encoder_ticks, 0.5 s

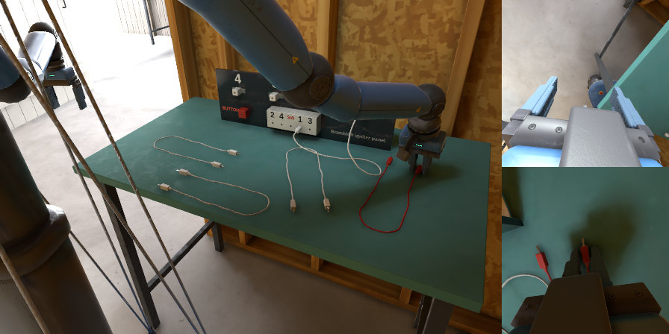R joints 55 33 45 11 -60 -34, 454 -681 18, 31 -14 -94, -42 -91 0, 22. L joints 22 27 77 0 -104 -22, 557 407 131, 0 0 -100, 0 -100 0, 94. Torso joints 804. Base. Camera -411 -448 546, 82 21 -53, 21 -98 -7
2672,2422,2555,2176,1360,1659,22,2297,2355,2929,2048,860,1799,94,804,0,0,2048

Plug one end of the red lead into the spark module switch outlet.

2672,2416,2575,2174,1347,1663,0,2297,2355,2929,2048,860,1799,94,804,0,0,2048
